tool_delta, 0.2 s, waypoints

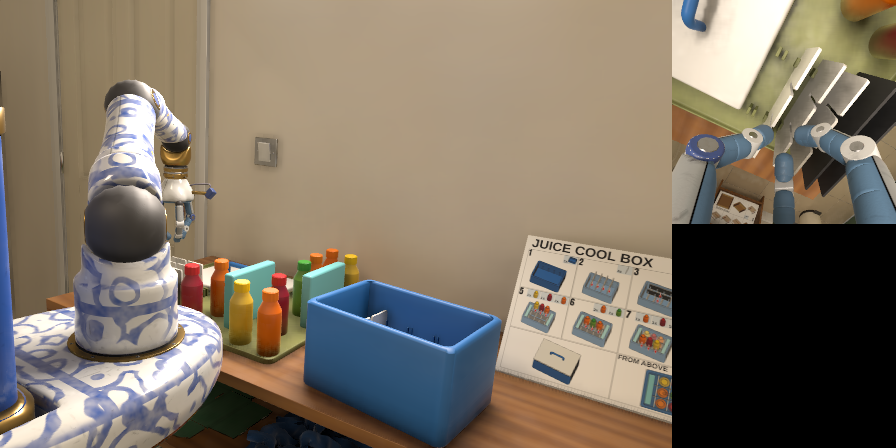R -395 326 1316, 0 100 0, -52 0 -85, 22, tips 0 -19 147, 16 10 146, -16 9 147. Base. Camera 493, 1 20 98, 100 -6 0

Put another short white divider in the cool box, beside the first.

R503497534500500500499t500500499i500500500m500500500 B500500500
